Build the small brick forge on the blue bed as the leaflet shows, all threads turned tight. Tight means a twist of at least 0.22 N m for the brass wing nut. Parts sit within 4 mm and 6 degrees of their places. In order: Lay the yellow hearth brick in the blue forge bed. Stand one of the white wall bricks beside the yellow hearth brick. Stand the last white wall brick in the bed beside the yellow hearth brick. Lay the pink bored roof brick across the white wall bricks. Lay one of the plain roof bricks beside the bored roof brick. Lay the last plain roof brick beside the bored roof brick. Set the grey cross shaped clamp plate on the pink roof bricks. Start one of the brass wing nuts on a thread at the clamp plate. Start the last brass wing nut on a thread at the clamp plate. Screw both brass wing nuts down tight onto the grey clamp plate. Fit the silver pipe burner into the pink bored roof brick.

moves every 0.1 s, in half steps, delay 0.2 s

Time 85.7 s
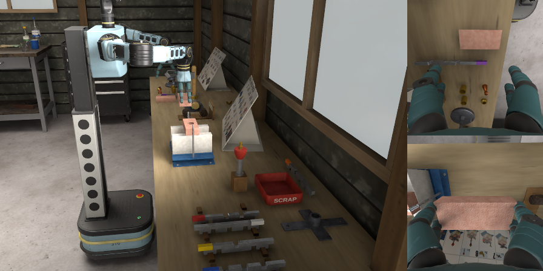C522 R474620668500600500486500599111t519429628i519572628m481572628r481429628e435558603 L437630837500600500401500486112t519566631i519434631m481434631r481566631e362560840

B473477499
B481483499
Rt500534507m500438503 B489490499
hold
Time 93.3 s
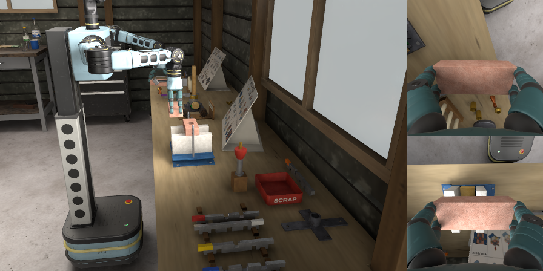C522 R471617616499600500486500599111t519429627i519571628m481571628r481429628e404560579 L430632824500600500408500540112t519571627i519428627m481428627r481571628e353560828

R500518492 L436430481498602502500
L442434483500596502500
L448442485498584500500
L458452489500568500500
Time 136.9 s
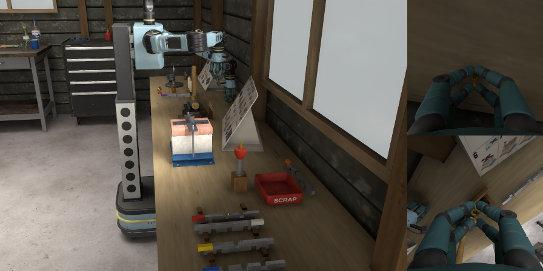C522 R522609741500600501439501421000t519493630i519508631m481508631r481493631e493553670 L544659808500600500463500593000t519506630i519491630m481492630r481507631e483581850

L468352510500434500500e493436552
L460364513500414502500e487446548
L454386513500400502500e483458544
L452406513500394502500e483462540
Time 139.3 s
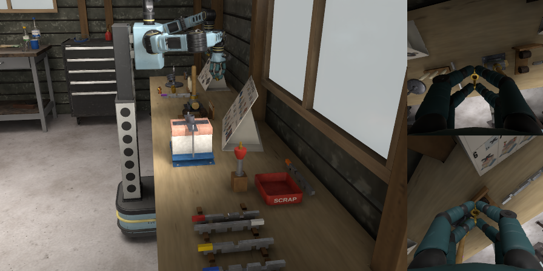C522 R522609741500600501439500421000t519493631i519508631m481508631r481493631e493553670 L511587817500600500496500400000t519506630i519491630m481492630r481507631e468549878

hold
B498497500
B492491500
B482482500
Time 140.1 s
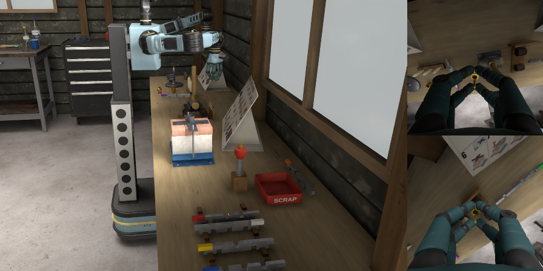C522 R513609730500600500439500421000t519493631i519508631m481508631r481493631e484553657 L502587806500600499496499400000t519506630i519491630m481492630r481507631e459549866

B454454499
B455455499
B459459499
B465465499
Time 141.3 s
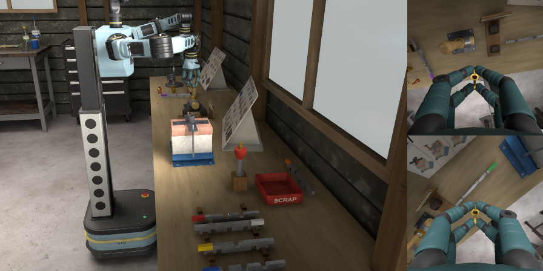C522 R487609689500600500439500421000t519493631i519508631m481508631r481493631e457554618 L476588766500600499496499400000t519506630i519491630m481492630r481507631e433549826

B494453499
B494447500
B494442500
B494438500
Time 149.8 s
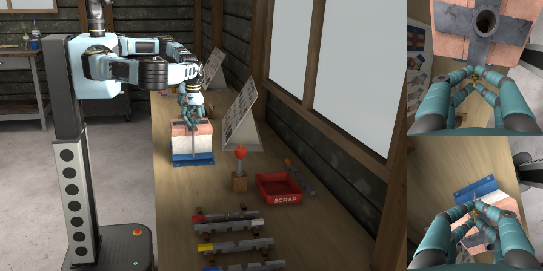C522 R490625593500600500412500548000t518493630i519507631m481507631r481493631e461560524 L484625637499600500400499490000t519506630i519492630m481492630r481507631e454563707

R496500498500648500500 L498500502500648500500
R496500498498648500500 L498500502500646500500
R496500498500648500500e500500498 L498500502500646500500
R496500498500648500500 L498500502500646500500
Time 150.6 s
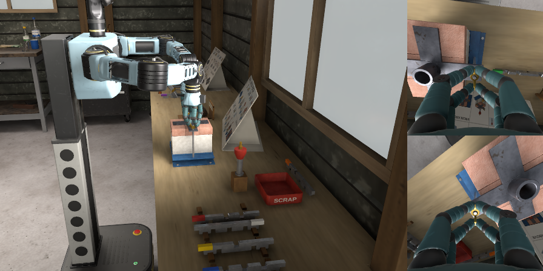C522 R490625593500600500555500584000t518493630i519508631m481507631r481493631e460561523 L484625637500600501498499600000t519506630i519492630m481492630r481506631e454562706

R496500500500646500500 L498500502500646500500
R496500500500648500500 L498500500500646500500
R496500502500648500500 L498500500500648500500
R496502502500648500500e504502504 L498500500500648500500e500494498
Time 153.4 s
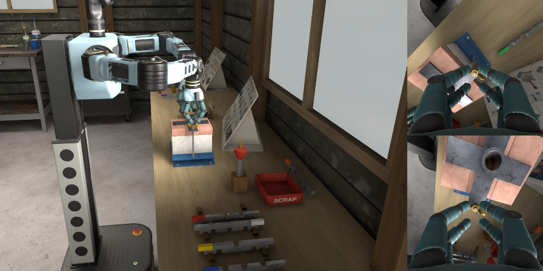C522 R490621593500600500572500570014t519485631i519515631m481516631r481484631e460560523 L484621637500600502520498598015t519515630i519484631m481484631r481516631e454558706

R498516502500380502500t500505500i500495500m500495500r500505500 L498514502500380500500t500496500i500504500m500504500r500495500
R496524502500420500500 L498524502500418500500
R496526502500464500500t500505500m500495500r500505500 L498526500500464500500i500504500r500495500
R496520500500534498500t500505500i500495500m500495500r500505500 L498520500500534500500t500496500i500504500m500504500r500495500
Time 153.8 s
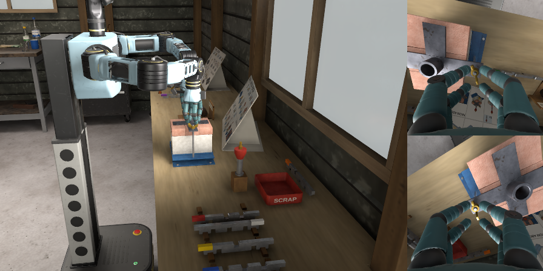C522 R490623593499600500509500600008t519488631i519512631m481513631r481487631e460561523 L484623637499600501452498587010t519513631i519487631m481487631r481513631e454559706

R498510500500594498500t500505500i500495500m500495500r500505500e502502502 L496510500500594500500i500504500m500504500r500495500e500500496
R498504500500636498500t500501500m500499500r500505500e502498502 L498504502500636500500t500496501i500504501r500499500e502494498
R498500500500654500500t500499500i500501500r500505500 L498500502500654500500t500496500i500499500m500504500r500500499
R498500500500658500500t500508497i500490496m500489495r500509496 L498500502500658500500t500496501m500504501
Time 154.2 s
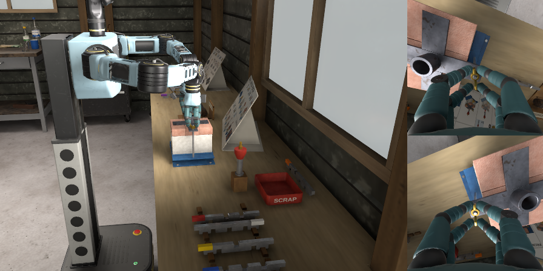C522 R490625593500600500543500590001t519491632i519509631m481510632r481492631e460561523 L484625637500600501484499599003t519509631i519490631m481491631r481510632e454560706

R498500500500660500500t500515493i500481490m500478489r500517491 L498500500500660500500t500498500
R498500502500660498500t500520489i500474484m500470482r500523485e502502502 L498500500500660500500t500498499i500507498m500503499r500495498e502498502
R498500500500660498500t500518490m500472483 L498500500500660500500t500492495i500518493m500512493r500484493
R498500500500660498500m500473484 L498500502500660500500t500486492i500527487m500521487r500475487
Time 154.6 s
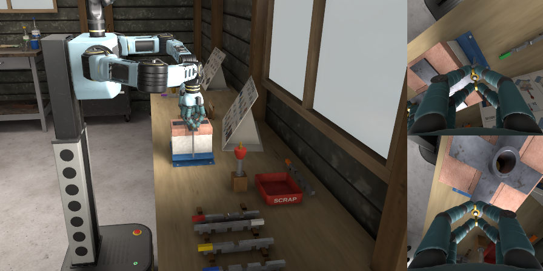C522 R490626593500600500594500535000t519492631i519507631m481509631r481494631e460562523 L484625637500600501558499582003t519506631i519487632m481493632r481512631e454560706

R498498500500660500500e502500502 L498500502500660500500t500484490i500527484m500524484r500473485
R498498500500662500500 L498498502500662500500t500484491i500526485m500523485r500475486e498498504
R498498500500662498500 L498498502500662500500
R498498500500660498500 L498498502500660500500
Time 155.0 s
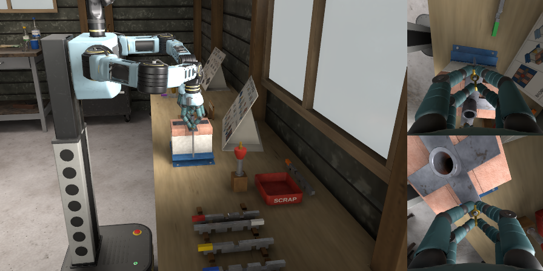C522 R490626593500600500586500449000t519493631i519507631m481509631r481494631e460562524 L484626637501600500600499506000t519505630i519490631m481494630r481509630e454560707

R496498500500652498500 L496498502500652498500e500498502
R496498500500610500500 L496498502500610498500
R496498500500562500500 L498498502500562498500
hold
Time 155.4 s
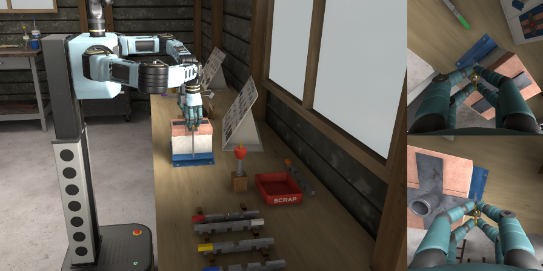C522 R490626593500600499508499400000t519493631i519507631m481508631r481494631e460563524 L484626637501600499563499422000t519505630i519490631m481495630r481509630e454560707

hold
hold
L498498502500500500500
hold
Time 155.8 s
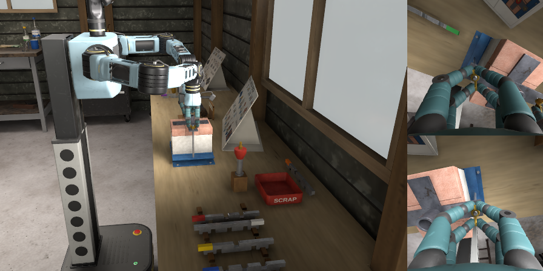C522 R490626593500600499497499400000t519493631i519507631m481508631r481494631e460563524 L484626637501600499554499416000t519505630i519490631m481495630r481509630e454560707

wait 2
R496496500t500509496i500487493m500486493r500513493 L498496502t500492496i500514494m500512494r500487494
R496492500t500499500i500499500m500499500r500499500 L498492502t500501500i500499500m500500499r500499500
R496484500t500498500i500502500m500502500r500498500 L498484502t500502500i500498500m500498500r500502500
R496478500500496500500t500496500i500504500m500504500r500496500 L496476502500494500500t500504500i500496500m500496500r500504500
R496472500500472500500t500494500i500507500m500507500r500493500 L496472502500472500500t500508500i500494500m500493500r500507500
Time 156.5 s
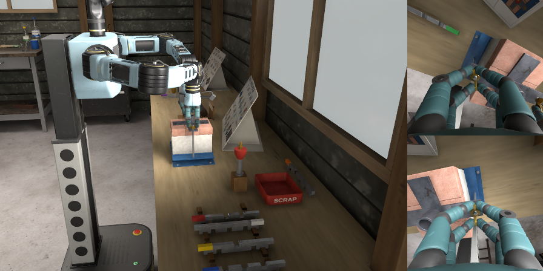C522 R490625593500600499498499400002t519490631i519509631m481510631r481491631e460563524 L484625637501600499554499416003t519507630i519488631m481492631r481511631e454560707

R498476500498442500500t500494500i500507500r500493500 L496476500500442500500t500509500m500492500
R498484502500404500500t500496500i500505500m500504500r500495500 L498484500500402500500t500506501i500498500m500494501r500502500e502490494
R498492502500374500500t500499500m500501500 L498492500500374500500e502490494
R498496502500356500500 L498498500500354500500r500499500
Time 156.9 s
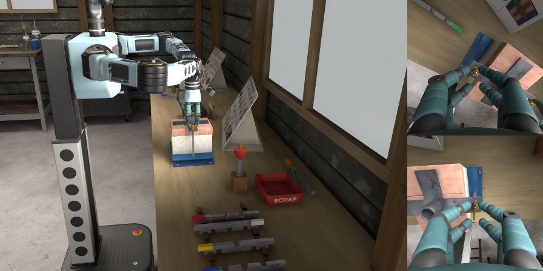C522 R490621593500600499523499403014t519484631i519515631m481516631r481485631e460562523 L484621637501600500574499433016t519515630i519483631m481485631r481517631e454558707

R498498500500348500500e502492502 L498498500500348500500
R498498500500344500500 L498498502500344500500
R498498500500344500500 L498498502500344500500
R498498502500344502500 L498500502500344500500e502494494
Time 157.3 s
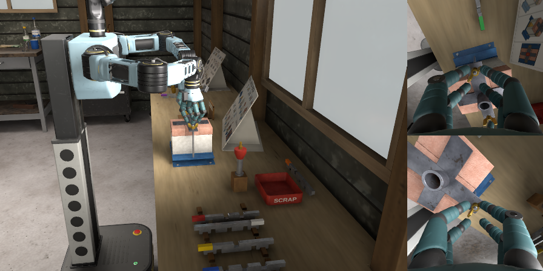C522 R490621593501600500592499461015t519484631i519516631m481516631r481484631e460561523 L484621637501600501598499520016t519516631i519484631m481484631r481516631e454557707

R498500502500344502500 L498500500500344500500
R498500500500344502500e502498502 L498500500500344498500
R498500500500344500500 L498498502500344500500
R498498500500344500500 L498498502500344500500
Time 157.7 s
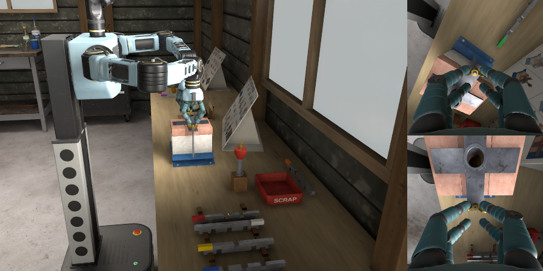C522 R490621593500600500589500546015t519484631i519516631m481516631r481484631e460561523 L484621637501600502548498588016t519516631i519484631m481484631r481516631e454557706

R496500502500346500500 L498500502500346500500
R498506502500360500500e504498504 L496508502500360500500e500500500
R498514502500380500500t500505500i500496500m500494500r500505500 L498516500500380500500t500495500i500506500m500506500r500495500
R498522500500420500500 L498522500500420498500
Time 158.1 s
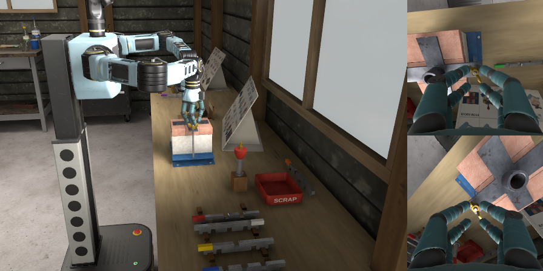C522 R490621593500600500534500594015t519484631i519516631m481516631r481484631e460561523 L484621637499600502475498597016t519516631i519484631m481484631r481516631e454557706

R496526500500464500500t500505500i500496500r500505500 L498526500500464498500t500495500m500506500r500495500
R498520500500534500500t500505500i500496500m500494500r500505500 L496520502500534500500t500495500i500506500m500506500r500495500
R498510502500594500500t500505500i500496500m500494500r500505500 L496512502500594500500t500495500i500506500m500506500r500499500
R498504502500636500500t500501500i500496500m500499499r500505500e502504502 L498504502500636500500t500495500i500501500m500505500e502504498
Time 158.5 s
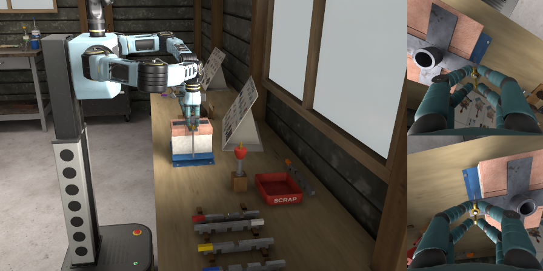C522 R490625593499600500512500599004t519490631i519511631m481510632r481490631e460562523 L484625637499600502454498589004t519509631i519489632m481491632r481511631e455558706

R498500502500652498500i500496500m500500499r500503500 L498502502500654500500t500497498i500507496m500506497r500494497
R498500502498658498500t500505498i500495498m500491496r500506497 L498500502500660500500t500491495i500518491m500515492r500482492
R498500502500660500500t500513494i500487493m500480491r500514492 L498500502500660500500t500486491i500528484m500523485r500473485e500500500
R498500500500660500500t500519490i500479487m500471484r500522486 L498500502500660500500t500485491i500528483m500524484r500473484
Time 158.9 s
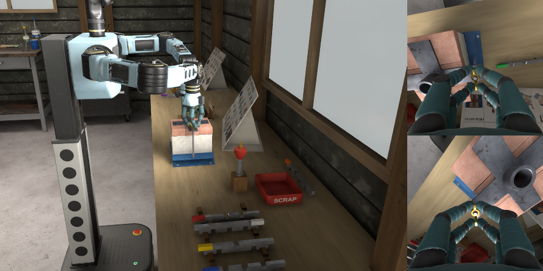C522 R490626593500600500575500566001t519491632i519508631m481511632r481493631e460563523 L484626637500600502525498597000t519507631i519490631m481494631r481510631e454559706

R498500500500660498500t500519490i500476486m500471483r500525485e500502500 L498498502500660500500i500527484r500474485
R498498500500660498500 L498498502500660500500m500524485
R498498500500662498500t500517491 L498498502502660500500e500500500
R496498500500662498500 L498498502502660500500
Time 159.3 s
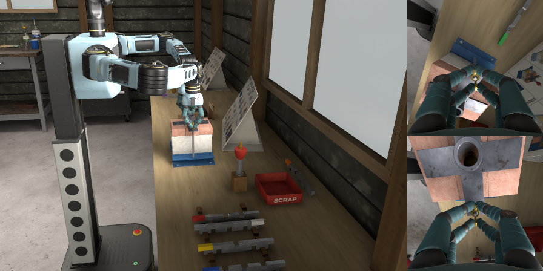C522 R490626593500600500599500483000t519493630i519508630m481508631r481493631e460564523 L484626637501600500591499541000t519506630i519491631m481494630r481509631e454559706

R496498500500660500500m500473484e502500502 L498498502502660500500e500498502
R496498500500660500500 L498498502500660500500
R496498500500652500500t500513494i500482491m500479489r500519490 L498498502500652500500t500489495i500521489m500518490r500480490e498496504
R496496500500610498500t500505498i500494497m500493497r500507497 L498496502500612498500t500496498i500507497m500506497r500493497
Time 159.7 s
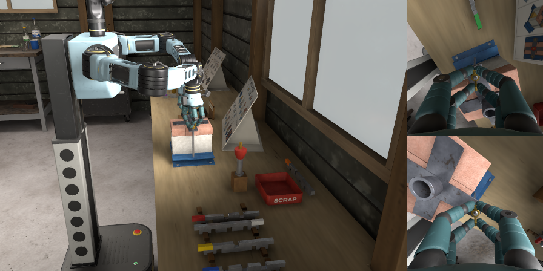C522 R490626593500600500548499412000t519493630i519508630m481508631r481493631e460564524 L484626637501600500589499455000t519506630i519491631m481494630r481509631e454559707

R496492500498562498500t500499500i500501500m500501500r500499500 L498492502t500501500i500499500m500499500r500501500
R496486500t500497500i500503500m500503500r500497500 L498486502t500503500i500497500m500497500r500503500
R496478500500502500500t500495500i500505500m500505500r500495500 L498478500500502500500t500505500i500495500m500495500r500505500
R496474502500474500500t500494499i500507500m500507499r500493499 L496474500500474500500t500507500i500495499m500491499r500506499
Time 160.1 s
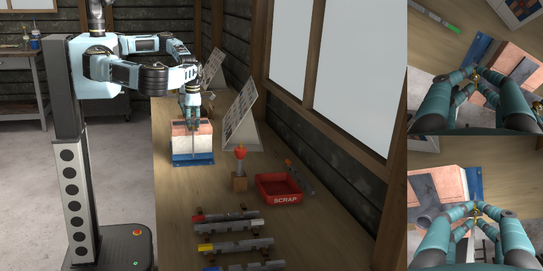C522 R490625593501600499501499400003t519490631i519510630m481510632r481491631e460564524 L484625637502600499557499418004t519508630i519488632m481492631r481512631e454558707

R498476500500442500500t500494500i500505501r500494500 L496476500500442500500t500506501m500493500r500505500
R498484500500404500500t500497500m500503500 L498484500500404500500r500502500
R498490502500374502500e502492500 L498490500500374500500i500499500e502494496
R498496502500356502500e502492502 L498496500500356500500e502492494
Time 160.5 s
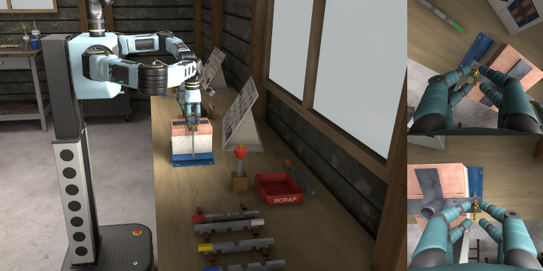C522 R490621593501600499534499406014t519484631i519515631m481516631r481485631e460563523 L484621637501600500581499442014t519515631i519484631m481485631r481516631e454557707

R498498502500348502500 L498498500500348500500r500499500
R498498500500344500500 L498500500500344500500
R498498500500344500500 L498500502500344500500e502496494
R498500500500344500500 L498500502500344500500
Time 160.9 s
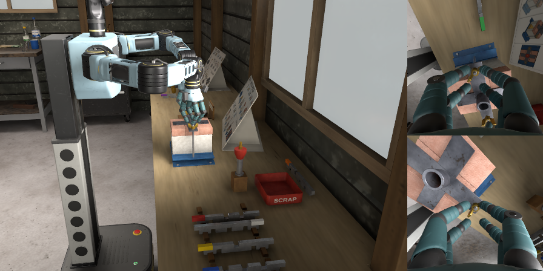C522 R490621593500600500589500454015t519484631i519515631m481516631r481484631e460562523 L484621637501600501599499512015t519515631i519484631m481485631r481516631e454556706

R498500500500344500500e502496504 L498498502500344498500
R498498500500344500500 L498498502500344498500
R498498500500344502500 L498498500500344498500
R498498502500344502500 L496500500498344500500e500500500
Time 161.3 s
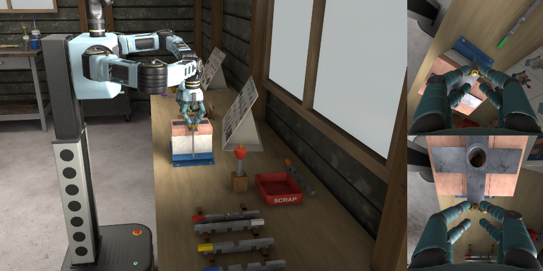C522 R490621593500600500588500548015t519484631i519515631m481516631r481484631e460562523 L484621637501600502545498589015t519515631i519484631m481485631r481515631e454555706

R498500502500346502500 L498500500498346500500
R498506502500360500500e504500506 L498506502498360500500
R498514502500380500500t500504500i500494500m500494500r500504500 L498514502500380500500t500495500i500505500m500504500r500496500e500504500
R498522500500420500500 L496524502500420500500e502508496
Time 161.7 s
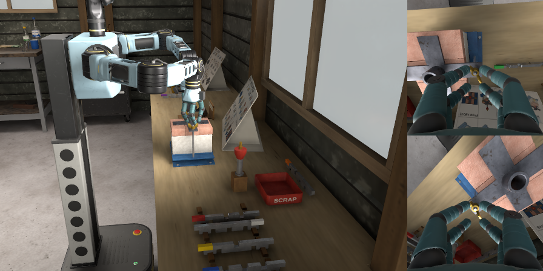C522 R490622593499600500523500597014t519485631i519515631m481516631r481484631e460562523 L484622637499600501464499593015t519515631i519484631m481485631r481515631e454555706

R498526500500464500500t500504500i500494500r500505500 L496526502500464500500t500495500r500496500e502508496
R496520500500534500500t500505500i500494499m500494499r500505500 L498520500500534500500t500495500i500505500m500504500r500496500e502508496
R496512502500594498500i500494500m500494500r500505500 L498512502500594500500t500495500i500499500m500504500r500496500e502508496
R496504502500636498500t500502500m500499500r500505500 L498504502500636500500t500495500i500499500m500504500r500501500e500502500
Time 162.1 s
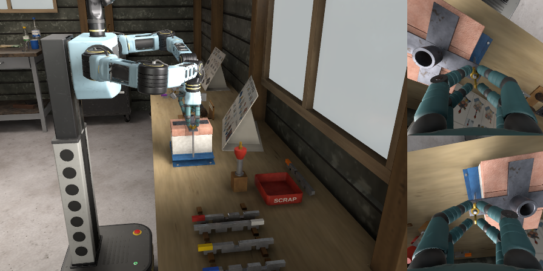C522 R490625593499600500503500600004t519489631i519509631m481510631r481489631e460563523 L484625637499600501446499584005t519509631i519488631m481489631r481512631e454556706

R498502500500652498500t500499500i500500499r500505500 L496500502500654500500i500499500m500504500r500501500
R498502500500658500500t500504498i500494497m500493497r500505498e500504500 L498500500500658500500m500504501
R498502500500660500500t500512495i500485492m500481491r500513493 L498500500500660500500i500503499m500501500r500498499
R498500500500662500500t500518491i500476486m500472484r500520487 L498500500500660500500t500493496i500513495m500509495r500487495
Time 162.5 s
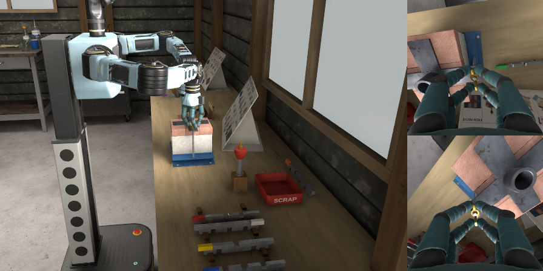C522 R490626593500600500580500560001t519490631i519507631m481510632r481493631e460564523 L484626637500600501533499594003t519505631i519486632m481494631r481513631e454557706

R496500500500662500500t500518490i500474484m500471482r500523485e502502502 L496500500500660500500t500487493i500523489m500518489r500477489e500504504
R496498500500660498500t500517491m500472483 L496500500500660500500t500483490i500528485m500523485r500473485
R496498500500660498500r500523486 L496498500500660500500i500526486r500475486e500500500
R496498500500660498500 L496498500500660500500
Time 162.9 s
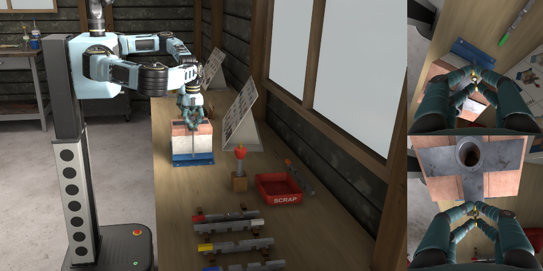C522 R490626593500600500597500474000t519492630i519506631m481508631r481494630e460564523 L484626637501600501594499533000t519504630i519489631m481495630r481510630e454558706

R496498500500660500500 L496498502500660498500e500500500
R496498500500660500500e502500502 L496498502500660498500
R496498500500652500500 L496498502500652498500
R496498500500612498500 L496498502500610500500
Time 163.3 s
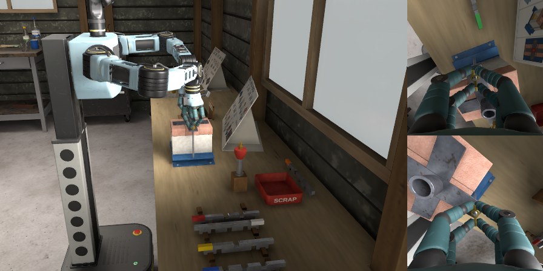C522 R491626593500600500541499409000t519492630i519506631m481508631r481493630e460565523 L484626637501600500585499447000t519503630i519489631m481495630r481510630e454558707

L496498502500562500500
L496498502500524500500
hold
hold
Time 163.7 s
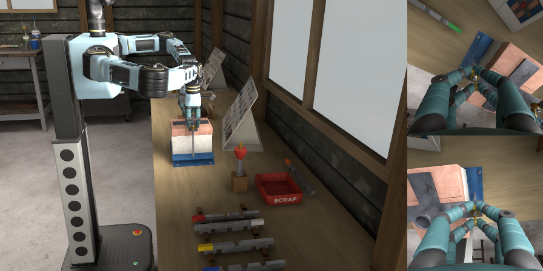C522 R491626593501600499504499400000t519492630i519506631m481508631r481493630e460565523 L484626637501600499559499420000t519503630i519489631m481495630r481510630e454558707

R496498502500500500500
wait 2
R496496502t500508496i500486493m500486493r500512494 L496496502t500492496i500513494m500511494r500487494
R496492502t500499500i500499500m500499500r500499500 L496492502t500499500i500499500m500501500r500501500
R496484502t500498500i500502500m500502500r500498500 L496484502t500502500i500498500m500498500r500502500
R496476502500494500500t500496500i500504500m500504500r500496500 L496476502500496500500t500504500i500496500m500496500r500504500
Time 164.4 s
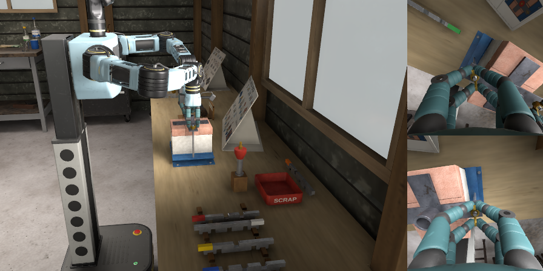C522 R491626593500600499503499400000t519491630i519506631m481508631r481493630e460565524 L484626637501600499559499419000t519504630i519489631m481495630r481510630e454558707

R496472502500472500500t500495500i500508500m500507500r500494500 L496472502500472500500t500510500i500494500m500493500r500507500
R496476502500442500500t500495500i500508499m500507499r500494500 L496476502500442500500t500511500m500492500r500507500e500486498
R498484502500404500500i500506500m500504500 L498484502500402500500t500508500i500499500r500503500e500486498
R500492500500374500500i500502500 L500492500500374500500t500503500m500496501r500499500e500488498
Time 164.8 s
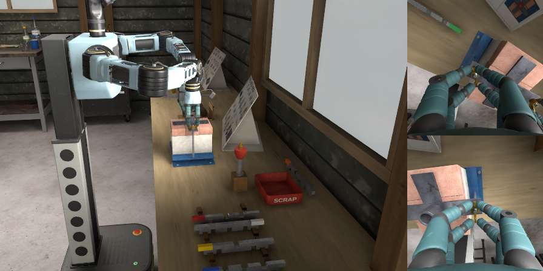C522 R490622593500600499516499401011t519486630i519513631m481514631r481487631e460564523 L484622637501600500569499427014t519513631i519483631m481488630r481517631e454557707

R498496500500354500500 L500496500500356500500i500502500e502494494
R498498500500346500500t500500501 L498498500500348500500
R498498500500344500500 L498500500500346500500i500501500
R498498502500344500500e502496502 L498500500500344500500e502496494
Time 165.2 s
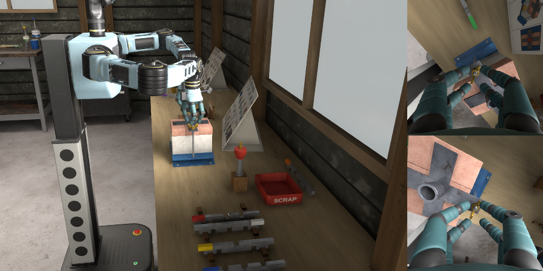C522 R490621593501600500579499438015t519484631i519516631m481516631r481485631e460563523 L484621637501600500600499493016t519516631i519484631m481484631r481516631e454555707

R498500502500344500500 L498500502500344500500
R498500502500344500500 L498498502500344500500
R498500500498344502500 L498498502500344500500e502494494
R498498500498346502500 L498498500500344500500
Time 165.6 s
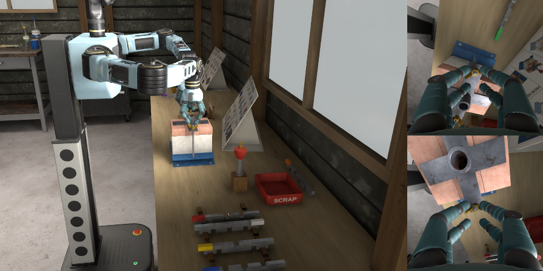C522 R490621594501600500599499510015t519484631i519515631m481516631r481485631e460563523 L484621637501600501577499564016t519516631i519484631m481484631r481516631e454555706

R498498500500346500500 L498500500500344500500
R496500502500348500500e502496502 L498500502500346498500e500494498
R496506502500358500500 L496508502500360498500
R496514500500378500500t500506500i500495500m500494500r500504501 L496514502500380498500t500496500i500505500m500506500r500496500
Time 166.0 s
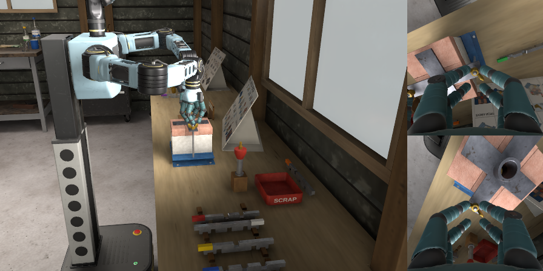C522 R490621593500600500548500588015t519484631i519515631m481516631r481485631e460563523 L484621637499600501489499599016t519516631i519484631m481484631r481516631e454554706

R498522500500418500500 L496522502500420500500
R498526500500466500500t500506500i500495500m500494500r500504500 L498526500500464500500t500496500i500505500r500496500
R498520502500534500500t500506500i500495500m500494500r500506500 L498520500500534500500t500496500i500500499m500506500r500496500e502506496
R498512502500594500500t500506500i500495500m500494500r500506500 L498512502500594500500t500496500i500499500m500506500r500496500e502504496
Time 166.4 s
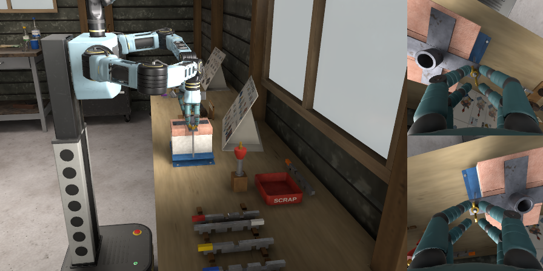C522 R490625593499600500496500600005t519490631i519511631m481511631r481488631e460564523 L484624637499600501440499580009t519512631i519487631m481489631r481513631e454555705

R498504502500636500500t500501500i500495500m500499500 L496504502500636500500t500496500i500499500m500506500r500501500e500500500
R498500502500654500500t500503499i500498499m500497499r500502499 L498500502500654500500t500496500r500501500
R498502500500660500500t500509496i500489495m500487494r500511495e502500504 L498500500500658500500t500496501m500501500
R498502500500660500500t500517491i500480489m500477487r500520489 L498500500500660502500t500499499i500505498m500505498r500494498
